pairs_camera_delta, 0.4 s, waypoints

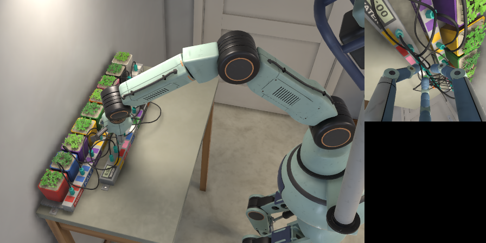R -216 28 1264, -14 32 94, -28 -92 27, 26, tips 0 -21 146, 19 10 146, -19 10 147. Base. Camera 1909, 0 -67 -74

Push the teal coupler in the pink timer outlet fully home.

position x=+1 y=+22 z=+23 rotation rx=+0.4 ry=-2.2 rz=+2.0 grip=-1 thumb thumb_x=+0 thumb_y=-1 thumb_z=+0 index index_x=+0 index_y=+1 index_z=+0 middle middle_x=+0 middle_y=+0 middle_z=+0 | base forward=-1 left=+0 turn_left=+0.0
